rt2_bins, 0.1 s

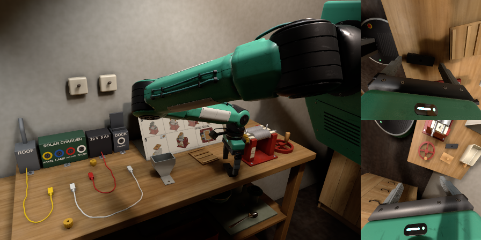R 578 -305 1193, 0 0 -100, 77 64 0, 100. L 466 115 888, 0 0 -100, 99 -14 0, 101. Base. Camera -281 598 1447, 86 -31 -40, -32 -95 3

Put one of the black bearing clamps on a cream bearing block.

0 128 128 128 128 128 128 23 128 128 123 128 128 128 21 128 128 128
